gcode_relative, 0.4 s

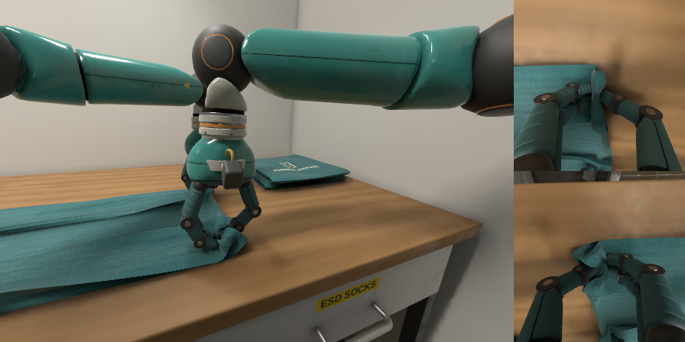R 429 52 15, -2 6 -100, -35 94 6, 5, tips 0 -8 138, 12 14 142, -12 14 142. L 621 128 16, -2 6 -100, 34 -94 -6, 6, tips 0 9 138, 12 -15 142, -12 -15 143. Base. Head 0 15. Camera 192 0 182, 97 0 -26, 0 -100 0

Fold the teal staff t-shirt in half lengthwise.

T1 G91 G1 X-1.6 Y3.6 Z-0.4 A0.0 B0.0 C0.0 S1.4
T1 M100 (thumb) 0.0 -8.8 6.2
T1 M100 (index) 0.0 5.2 3.8
T1 M100 (middle) 0.0 4.9 3.9
T2 G91 G1 X-1.3 Y3.3 Z-0.1 A0.0 B0.0 C0.0 S0.0
T2 M100 (thumb) 0.0 8.5 6.4
T2 M100 (index) 0.0 -5.2 4.5
T2 M100 (middle) 0.0 -5.4 4.1
